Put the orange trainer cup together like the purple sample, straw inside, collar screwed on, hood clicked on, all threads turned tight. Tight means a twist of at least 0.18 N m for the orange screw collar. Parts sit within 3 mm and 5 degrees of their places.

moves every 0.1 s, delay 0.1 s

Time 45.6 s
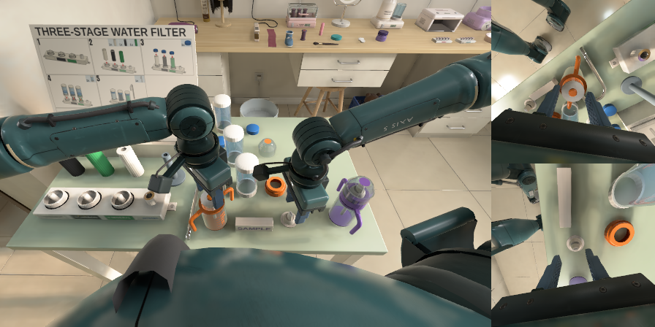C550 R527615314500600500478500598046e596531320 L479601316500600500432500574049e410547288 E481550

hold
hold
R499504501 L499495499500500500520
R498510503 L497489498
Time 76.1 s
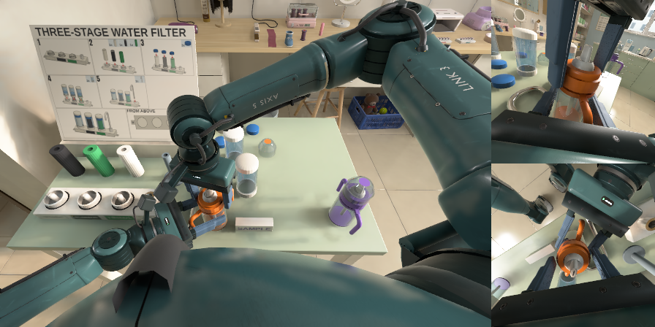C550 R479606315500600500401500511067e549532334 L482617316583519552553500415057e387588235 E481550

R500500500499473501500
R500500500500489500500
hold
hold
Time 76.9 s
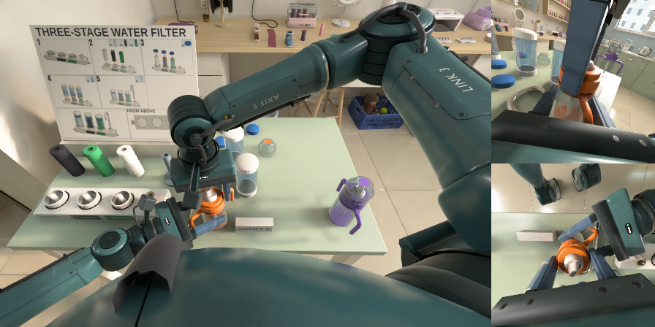C550 R479606315500600501402500478056e550533334 L482617316583519552553500415057e387588235 E481550

R500500500500500500490
R501500500500510499490
R501500500500525499490
R501501500501538499500
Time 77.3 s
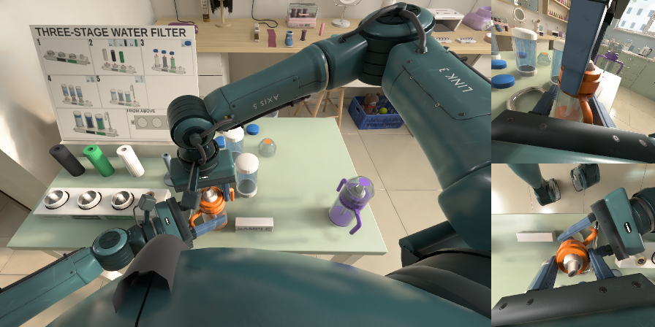C550 R479606315500600500401500489056e550533334 L482617316583519552553500415057e387588235 E481550

R501501500501548499500e499498500
R501501500501553499500
R500501500501554499500
R500501500502554499500
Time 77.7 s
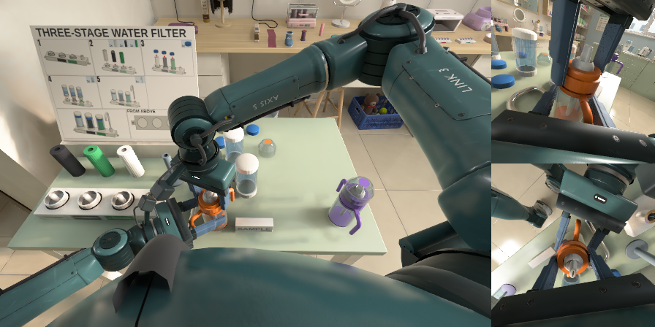C550 R479606315500600500425500567056e550533334 L482618316583518552553500415057e387588234 E481550

R500501500502555499500
R500501501501555499500
R501501501501554499500e499497500
R501501501501554498500
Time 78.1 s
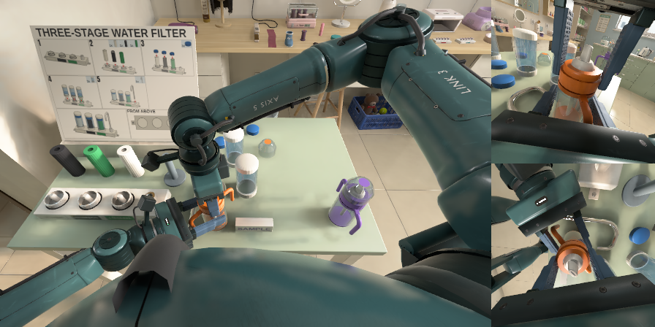C550 R479606314499600499489501599056e550533334 L482618316583518552553499415057e387588234 E481550

R500501500502555498500
R500501500501550498500
R501501501501541499500
R501501501501532499500
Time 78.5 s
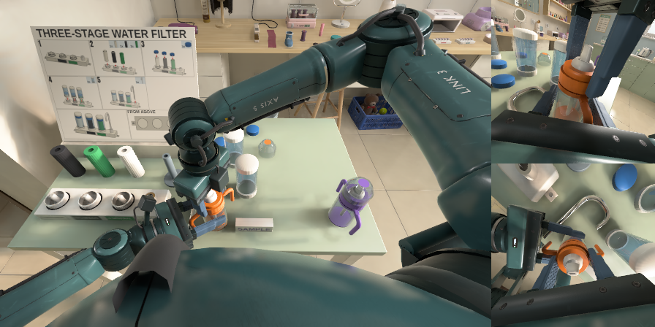C550 R479607314499600500562501579056e550534334 L482618316583518552553499415057e387589234 E481550

R501501501501524498500
R501501501500520498500
R501501501500519498500
R501501501500519498500
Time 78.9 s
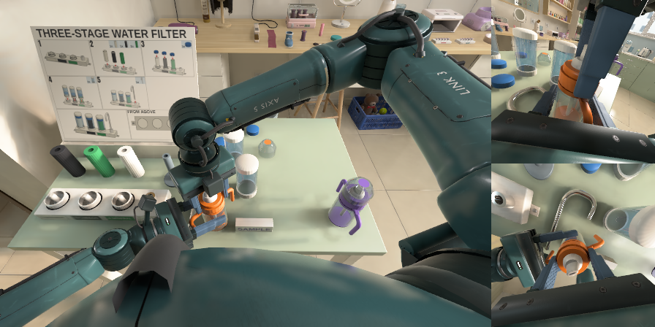C550 R479607314499600500585501552056e550534334 L482618316584519551552499415057e387588235 E481550

R501501502500520498500
R500500500500494500500 L500500500500499500500
hold
R500500499 L500500499
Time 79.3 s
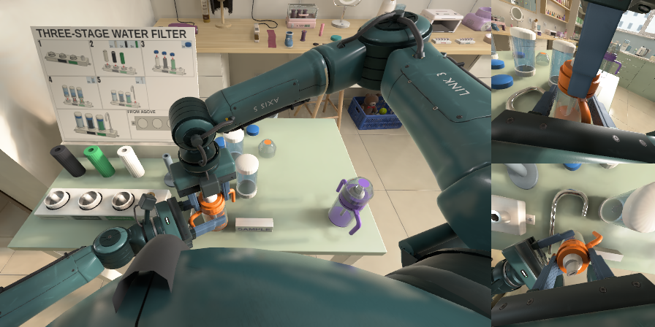C550 R479607314499600499589501546056e550535334 L482618316583519552553499415057e387589234 E481550

hold
hold
R500501501500501500500
R500501502500505500500
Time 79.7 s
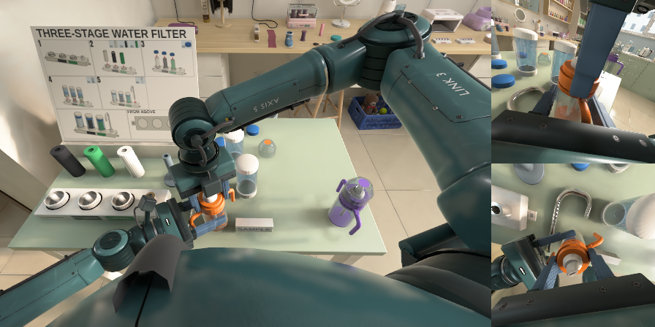C550 R479607314499600499588501547056e550535334 L482618316584519552553499415057e387588234 E481550

hold
R501501502501503500500
hold
hold
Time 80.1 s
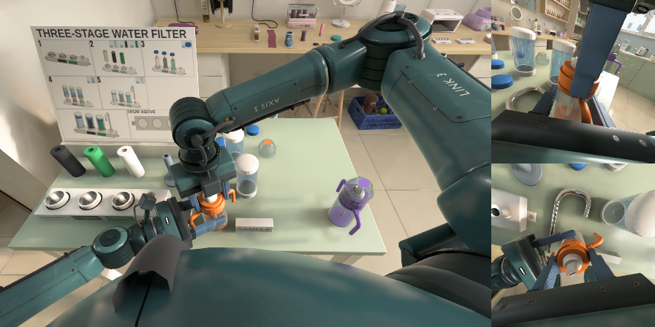C550 R479607314499600499590502544056e550535334 L482618316585519550551499414057e387588235 E481550

R500501502501502500515
hold
hold
hold
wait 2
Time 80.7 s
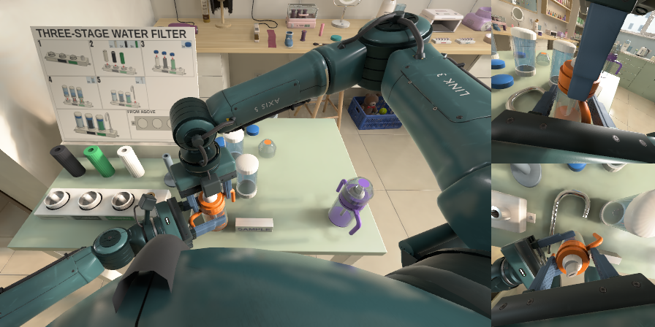C550 R479607315499600500590501543071e550535334 L482618316584519551552499415057e387588234 E481550

R500500500
hold
hold
R500494500500500500503
R500487500
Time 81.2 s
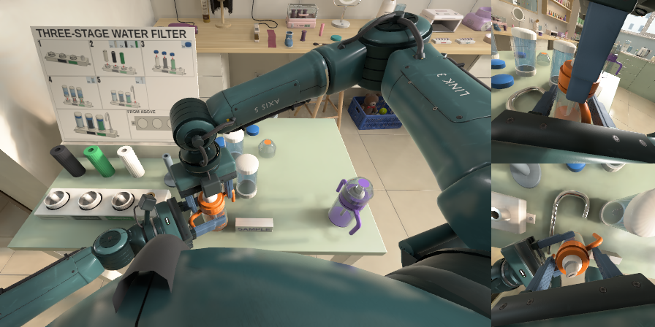C550 R479606315499600500590501543073e551534334 L482618316584519551552499415057e387588234 E481550

R500476500
R500468501
R504468508500503500500
R510475516500506500500
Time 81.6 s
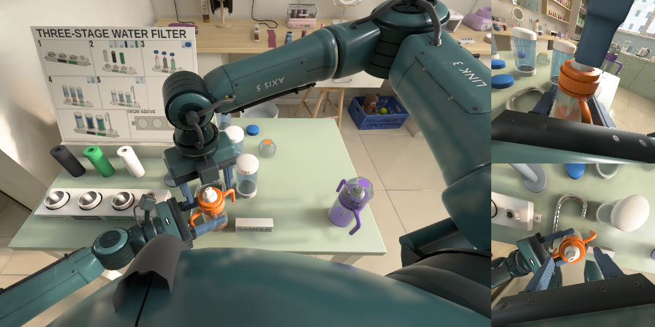C550 R480594316499600500591501541074e553528333 L482618316584518551552499415057e387588235 E481550

R518486529499510500500
R525496540499514499500
R528503547500516499500
R529505549501517500500e529501495
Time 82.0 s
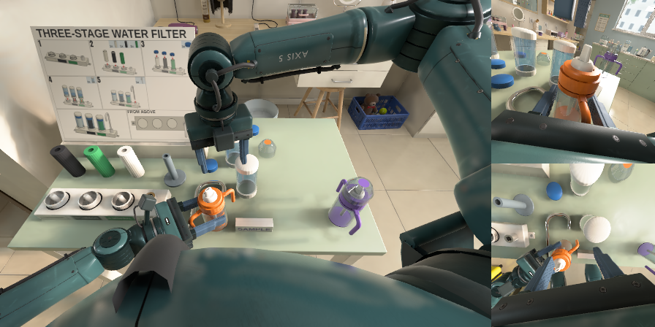C550 R489590333499600500597501523074e565528332 L482618316584519551552499415057e387588235 E481550

R530505549501517500500
R530505550500517500500
R531506550500517499500
R530506549501517499500
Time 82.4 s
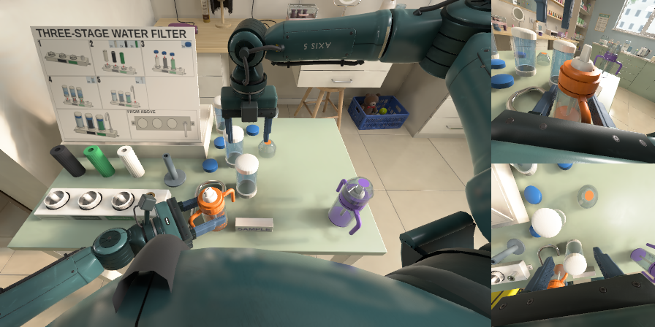C550 R505593358500600500600500493074e574529330 L482618316584519551552499415057e387588235 E481550

R527512545501515500500
R523520539501513500500
R517531529501510500500
R511538519501507500500
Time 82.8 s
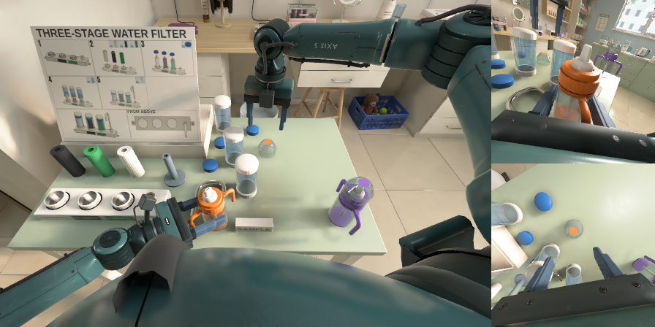C550 R514602372500600500597500476074e575535330 L482618316584519551552499415057e387588235 E481550

R506533511501504500500
R503522507
R501511503500501500500
hold
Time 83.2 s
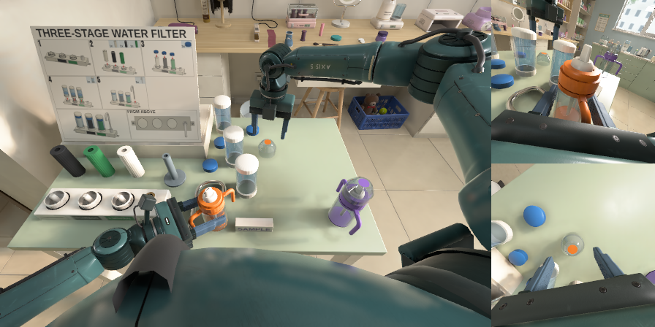C550 R516612376500600500596500472074e574540331 L482618316584519551552499415057e387588235 E481550

hold
hold
hold
R500505501
R499511501
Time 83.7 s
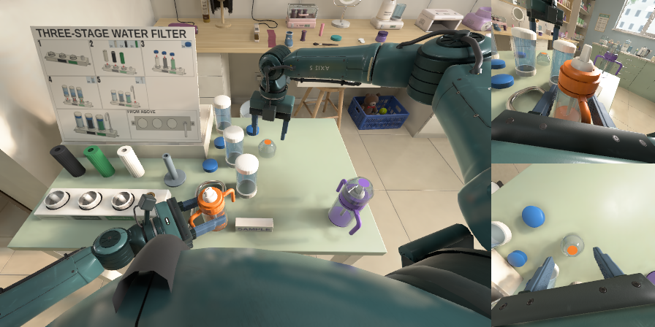C550 R516614376500600500596500472074e574540331 L482618316584519551552499415057e387588235 E481550

R499521500
R499528500e495509500
R500528500
R500523500
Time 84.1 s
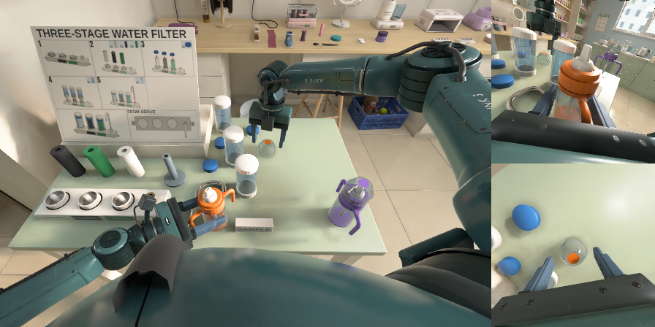C550 R515625376500600500596500472074e571545331 L482618316584519551552499415057e387589234 E481550

R500515500
R500507500
R500502500
R500501500
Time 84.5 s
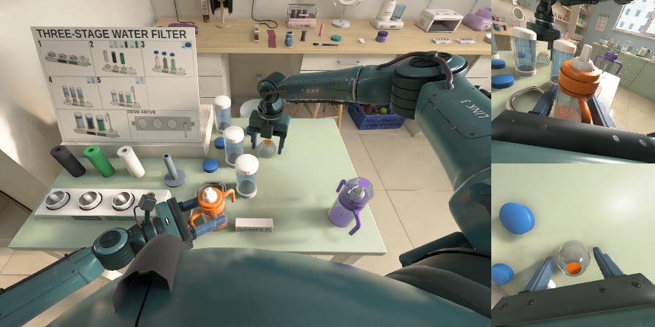C550 R515628376500600500596500472074e570547331 L482618316584519551552499415057e387589234 E481550

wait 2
R500500500500500500460
R500500500500500500460
R500500500500500500460
R500500500500500500460
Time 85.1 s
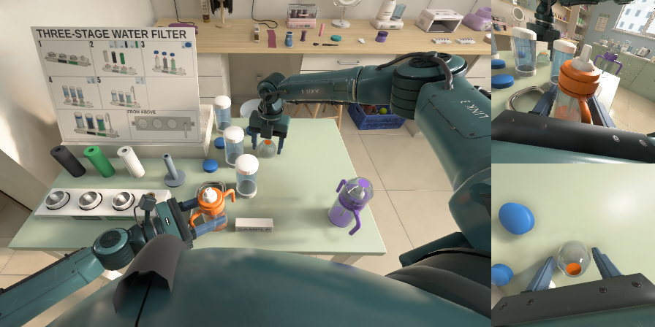C550 R515628376500600500596500472061e570547331 L482618316584519551552499415057e387589234 E481550

R500500500500500500460
R500500500500500500490
R500499500500500500490
R500493500500500500490
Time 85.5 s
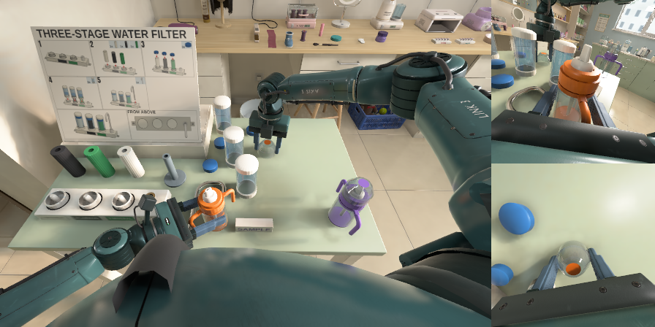C550 R515628376500600500596500472056e570547331 L482618316584519551552499415057e387589234 E481550

R500484500
R499471498500499500500
R497459495500498500500
R494450491500497500500
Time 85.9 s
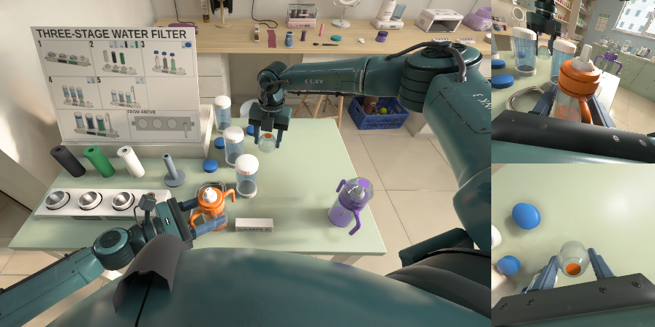C550 R515616375500600501596501474056e573541331 L482618316584519551552499415057e387589234 E481550

R491447485500495500500
R487451478499493499500
R483458471499491499500
R477473461499487500500e498483499
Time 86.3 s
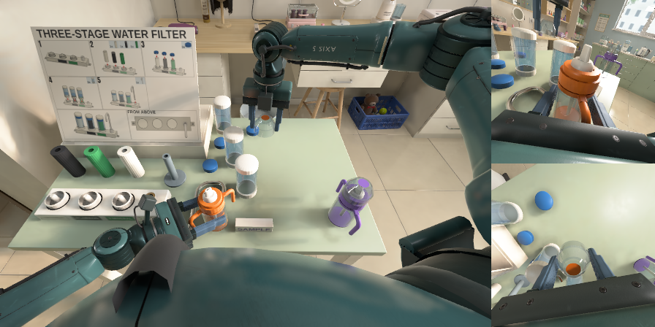C550 R509595366500600501599500484056e575531330 L482618316584519551552499415057e387589234 E481550

R471486452499484500500
R469494448499483500500
R468496447499482500500
R468496446500482500500
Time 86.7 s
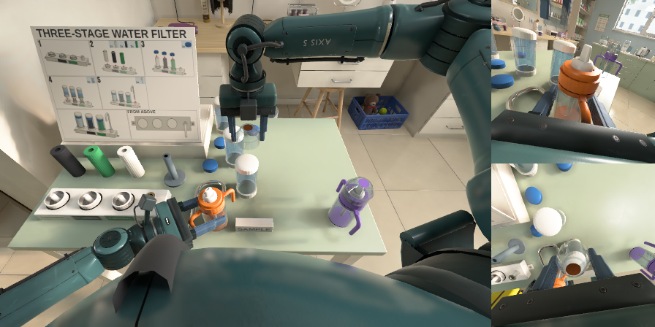C550 R496590343500600500600500510056e570527331 L482618316584519551552499415057e387588234 E481550

R468496446500483500500
R469497449499483500500
R472498453499484500500
R479500466499489500500
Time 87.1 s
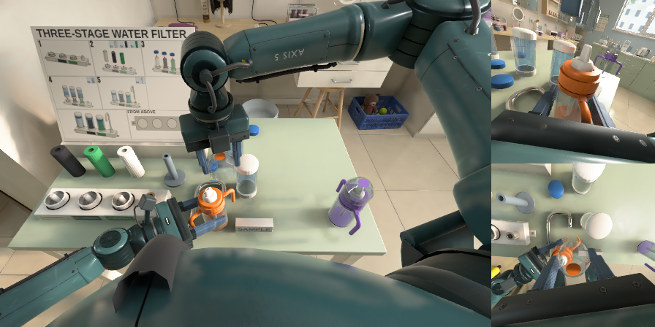C550 R482589320500600500594500535056e556526333 L482618316584518551552499415057e387589235 E481550

R488502480500493501500
R495502491
hold
hold
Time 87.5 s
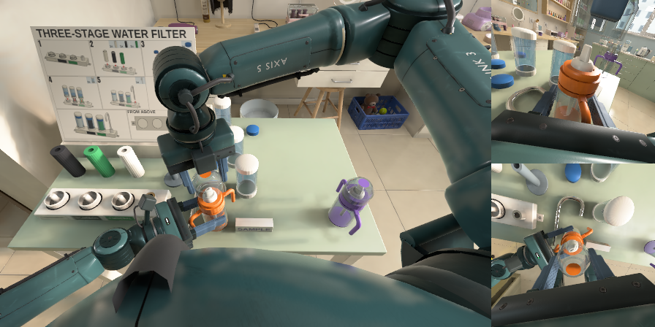C550 R479589314499600500591500541056e552526333 L482618316584519551552499415057e387588235 E481550

hold
hold
R499505501e499499500
R498511501
R498517501
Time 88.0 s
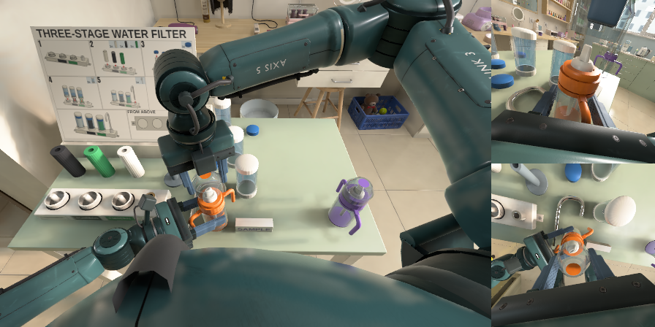C550 R478591315499600500591500541056e551526333 L482618316584519551552499415057e387589234 E481550

R498522501
R499520500
R500514500
R500510500
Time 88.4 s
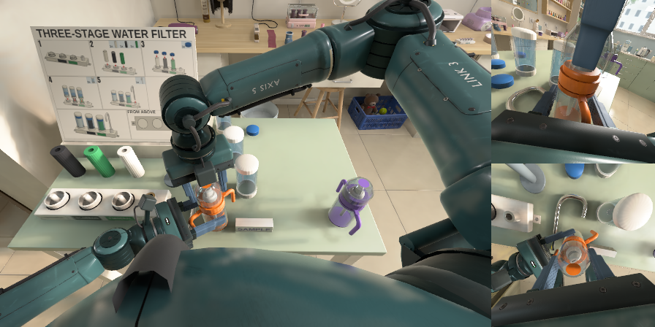C550 R478600315500600500591500541056e550531334 L482618316584519551552499415057e387589234 E481550

R499508501500500500500
R499508501
R500509501
R500511501
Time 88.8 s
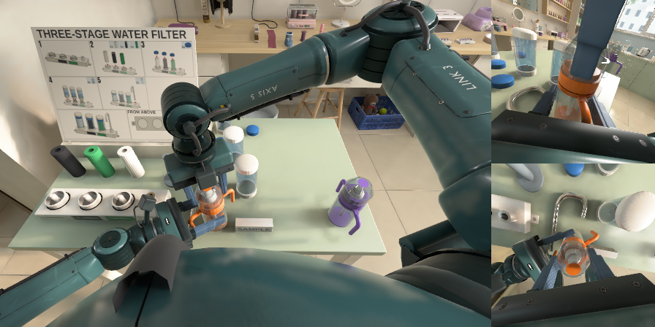C550 R478601315500600500591500541056e549532334 L481618317584519551552499415057e387589235 E481550

R499511501
R499511501
hold
R499511501
hold
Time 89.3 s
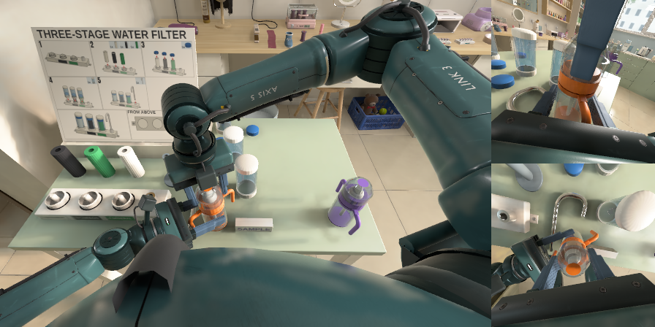C550 R478601315500600500591500541056e549532334 L481618317584519551552500415057e387589235 E481550

hold
R499509501
R499506501
R499503501
R499500501
R499498501
R499496501
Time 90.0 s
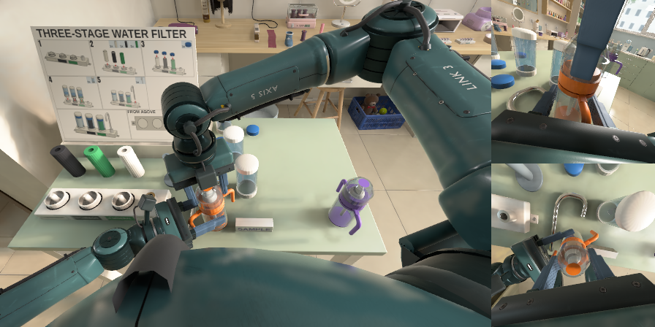C550 R478601315501600500591500541056e550532334 L482618316584519551552499415057e387588234 E481550

hold
hold
hold
R500500500500500500500 L500500500500500500500
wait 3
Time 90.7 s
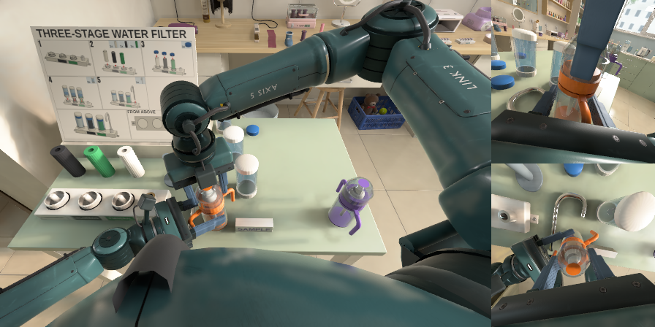C550 R478600315501600500591499541056e550531334 L482617316584518551552499415057e387588234 E481550

R500500500500500500515 L500500500500500500514
hold
hold
hold
hold
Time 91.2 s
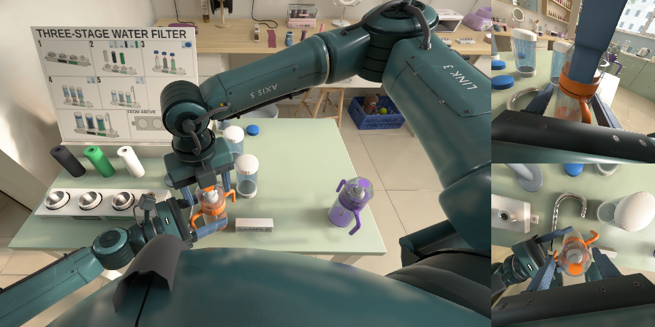C550 R478600315501600500591499541071e550531334 L482617316584518551552499415071e387588235 E481550

hold
R499492500500500501500 L495500497
R499482500 L489500493
R499469500 L481497487
R500460500 L474494483
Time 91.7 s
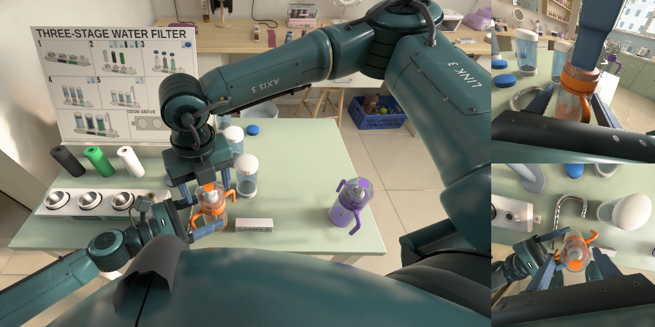C550 R478595315500600500591500541071e551528333 L478617314584519551552499415071e385587229 E481550

R500456500 L470492482
R499457500 L470489482
R499467500500500500500 L473483483
R500480500 L477479486e488481478
